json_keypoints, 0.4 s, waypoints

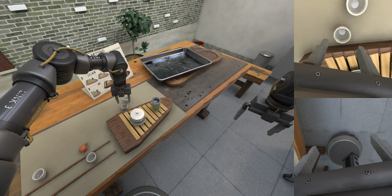R 400 -430 231, 0 0 -100, -59 -81 0, 110. L 635 165 101, 0 0 -100, 16 -99 0, 60. Base. Head 1 46. Camera 131 2 659, 69 2 -72, 3 -100 0
{"right": {"points": [400.8, -430.5, 351.2, 438.4, -378.0, 231.1, 362.4, -482.9, 231.4]}, "left": {"points": [635.6, 165.7, 220.7, 641.6, 125.7, 100.9, 628.5, 205.0, 100.6]}, "base": [0.0, 0.0, 0.000], "head": [0.026, 0.808]}

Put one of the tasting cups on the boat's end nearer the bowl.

{"right": {"points": [400.8, -430.8, 351.1, 438.3, -378.2, 231.0, 362.3, -483.2, 231.2]}, "left": {"points": [639.4, 169.3, 157.0, 646.2, 129.5, 37.0, 633.1, 208.8, 36.9]}, "head": [0.025, 0.808]}
